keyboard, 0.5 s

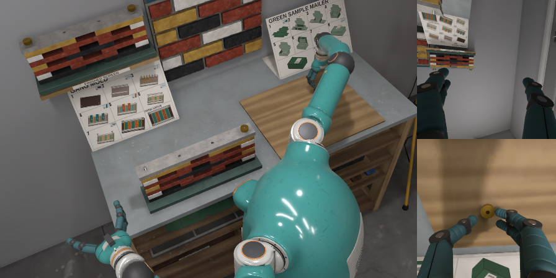R 374 1360 1464, -1 100 0, -92 -1 -39, 32, tips 0 -25 146, 12 23 147, -12 25 147. L -396 960 551, -62 24 74, -77 0 -64, 126, tips 0 75 145, 12 -74 147, -12 -74 147. Base. Camera 1421, -8 76 65, 99 10 0

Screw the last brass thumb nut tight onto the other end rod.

R> f31 s1 x24 thumb 0 7 -2 index 0 -6 -2 middle 0 -4 -1
